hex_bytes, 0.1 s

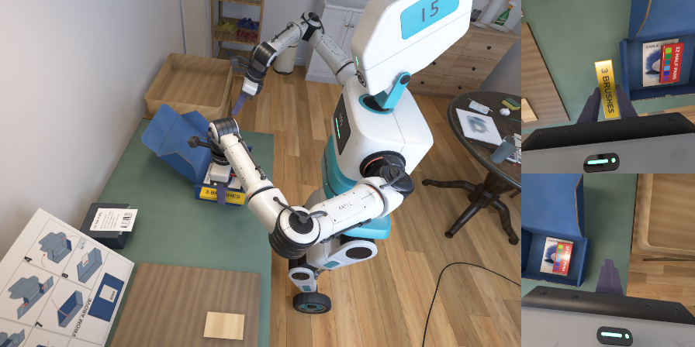R -26 654 901, -34 94 4, 9 0 100, 0. L -40 704 530, 0 100 0, 11 0 99, 34. Base. Camera 826, 8 74 66, 99 -11 0

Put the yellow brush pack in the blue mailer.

800800800800800800FFF8359268097F07F980CC6D800800800
